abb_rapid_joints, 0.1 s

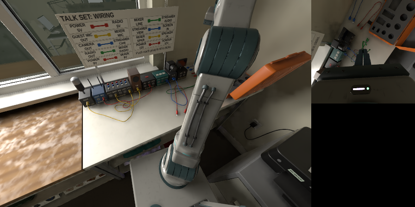R joints 36 14 -4 62 1 81 9, 487 -343 365, 30 -25 -92, -74 -67 -6, 3. Torso joints 319. Base. Camera -2 125 547, 62 -21 -75, -32 -95 0
MoveAbsJ [35.6,14.2,-4.2,61.6,1.1,81.1,9.3], vmax, fine, tool0;
g_MoveTo 2.7;
Set_torso [318.7];
Set_base [0.0,0.0,0.0];

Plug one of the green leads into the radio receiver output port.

MoveAbsJ [31.8,10.6,-6.9,66.9,1.9,79.6,5.1], vmax, fine, tool0;
g_MoveTo 0.0;
Set_torso [319.6];
Set_base [0.1,0.0,0.0];
